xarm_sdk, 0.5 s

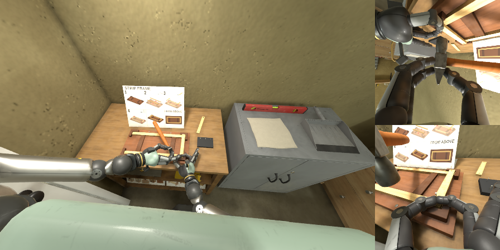R 458 72 45, 90 38 -23, 39 -92 0, 0, tips 0 -9 129, 23 104 128, 0 4 131, -23 103 128. L 417 123 168, 55 -69 -47, 76 64 -6, 13, tips 0 19 143, 23 -13 144, 0 -12 145, -23 -58 147. Base. Head 5 52. Camera 128 8 766, 62 5 -79, 8 -100 0
right.set_servo_cartesian([457.6, 71.8, 45.0, -179.3, -76.9, 22.2])
right.set_gripper_position(0)
right.move_thumb(0.0, -9.1, 129.1)
right.move_index(23.0, 104.3, 127.5)
right.move_middle(0.0, 4.4, 131.1)
right.move_ring(-23.0, 103.4, 128.2)
left.set_servo_cartesian([417.4, 122.7, 168.4, -173.1, 61.8, 136.2])
left.set_gripper_position(88)
left.move_thumb(0.0, 18.8, 143.3)
left.move_index(23.0, -13.0, 144.5)
left.move_middle(0.0, -12.0, 145.2)
left.move_ring(-23.0, -57.8, 146.9)
base.move(0.0, 0.0, 0.0)
head.move(4.7, 51.6)

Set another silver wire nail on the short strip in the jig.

right.set_servo_cartesian([457.9, 71.5, 45.1, -178.8, -82.8, 21.7])
right.move_thumb(0.0, -5.0, 126.4)
right.move_index(23.0, 104.5, 127.4)
right.move_middle(0.0, -2.6, 126.6)
right.move_ring(-23.0, 103.2, 128.3)
left.set_servo_cartesian([417.3, 122.9, 169.0, -173.5, 61.9, 136.0])
left.set_gripper_position(0)
left.move_thumb(0.0, 1.2, 135.8)
left.move_index(23.0, -1.3, 139.7)
left.move_middle(0.0, 2.8, 138.9)
left.move_ring(-23.0, -57.5, 147.0)
base.move(0.0, 0.2, 0.0)
